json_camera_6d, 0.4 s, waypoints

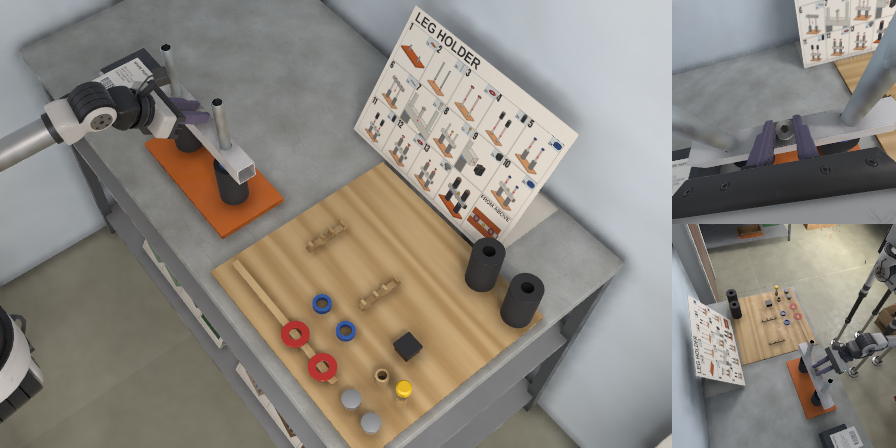R -260 -211 1422, 63 -8 77, 61 66 -43, 25. Camera 2039, 0 -55 -83
{"arm": {"position": [-0.260, -0.211, 1.422], "rotation": [0.476, -0.747, -0.464, 0.613, 0.660, -0.435], "gripper": 0.025}}

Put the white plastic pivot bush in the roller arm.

{"arm": {"position": [-0.260, -0.208, 1.426], "rotation": [0.476, -0.747, -0.465, 0.613, 0.661, -0.433], "gripper": 0.038}}
